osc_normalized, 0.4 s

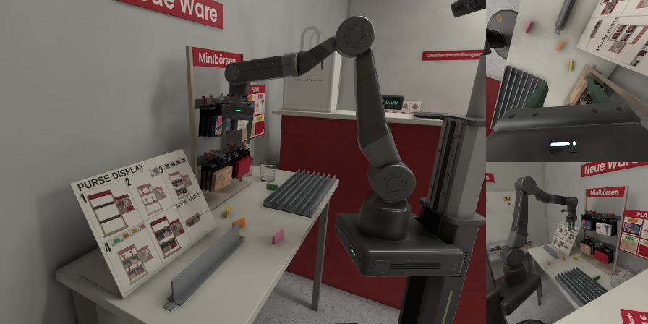R 541 -186 311, 7 6 -100, 100 4 7, 76. Base. Camera 534 813 524, -2 -96 -29, -100 2 1

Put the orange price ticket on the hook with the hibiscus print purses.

[-0.082, 0.209, -0.565, 0.063, 0.076, 0.441, -0.38, 0.000, 0.000, 0.000]
